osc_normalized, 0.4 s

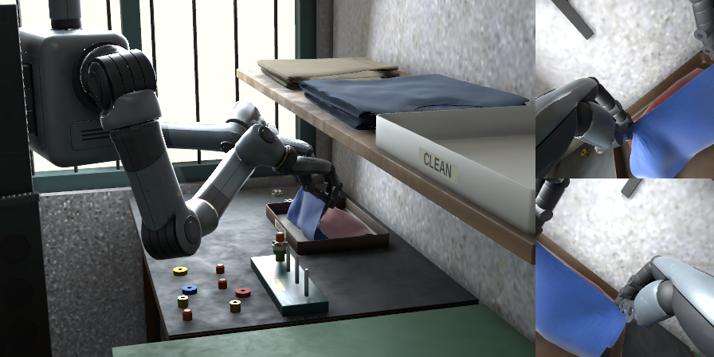R 582 -121 109, 33 -9 -94, 91 -22 34, 0, tips 17 50 119, 24 54 125, 6 53 124, -13 48 121. L 633 42 108, 23 -9 -97, -91 34 -25, 0, tips 14 -41 123, 24 -49 124, 6 -47 124, -13 -48 121. Base. Camera -443 -1588 633, 49 83 -26, 86 -51 -1

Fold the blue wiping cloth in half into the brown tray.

[0.083, -0.025, -0.056, 0.010, 0.052, 0.000, 1.00, 0.000, 0.000, 0.000, 0.000, 0.000, 0.000, 0.000, 0.000, 0.000, 0.000, 0.000, 0.000, 0.085, -0.023, -0.053, 0.016, 0.043, 0.000, 1.00, 0.000, 0.000, 0.000, 0.000, 0.000, 0.000, 0.000, 0.000, 0.000, 0.000, 0.000, 0.000, 0.000, 0.000, 0.000]
